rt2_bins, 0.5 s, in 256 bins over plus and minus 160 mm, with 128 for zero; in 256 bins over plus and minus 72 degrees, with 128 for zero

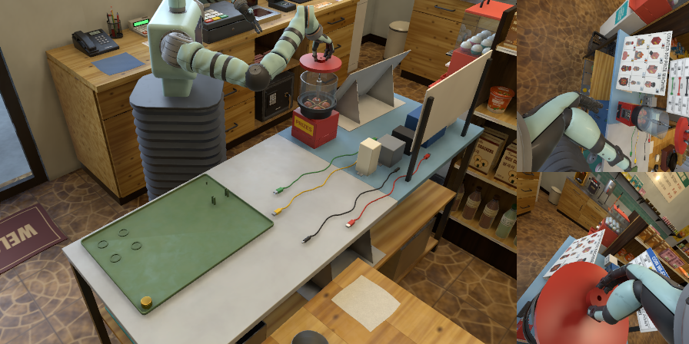R 557 -99 379, -4 8 -100, 91 40 -1, 27, tips 13 20 104, 20 59 105, 6 60 105. L 300 301 374, 36 -93 -8, -39 -23 89, 81, tips 13 10 103, 18 -89 104, 3 -90 105. Base. Camera 342 -1691 1063, -1 79 -62, 100 2 1

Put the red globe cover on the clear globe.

0 132 144 113 128 128 133 215 128 128 128 128 128 128 128 128 128 128 128 128 128 128 128 0 128 128 128 128 128 128 128 128 128 128 128 128
